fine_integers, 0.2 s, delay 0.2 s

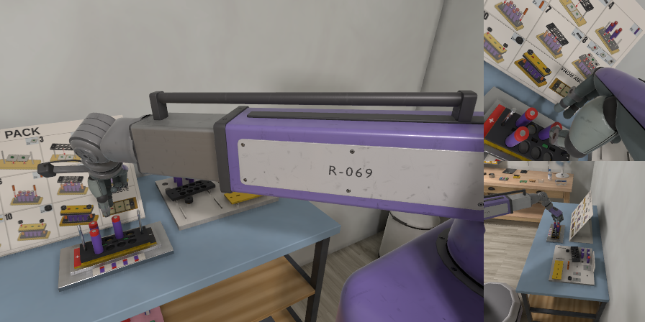R 614 402 950, 1 4 -100, 99 -11 1, 20, tips 14 30 122, 24 65 123, 6 65 123, -8 28 67, -17 30 58. Base. Camera -9 409 1317, 79 -45 -42, -50 -87 0
61382,40157,94960,-23201,-20875,-595,1955,1447,3012,12206,2401,6454,12316,647,6480,12301,-771,2841,6658,-1665,3019,5755,0,0,0

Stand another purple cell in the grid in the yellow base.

67620,31962,94998,-25369,-18393,-469,1999,1459,2985,12205,2399,6471,12371,644,6484,12300,-874,3045,7455,-1789,3202,6895,16,-10,2
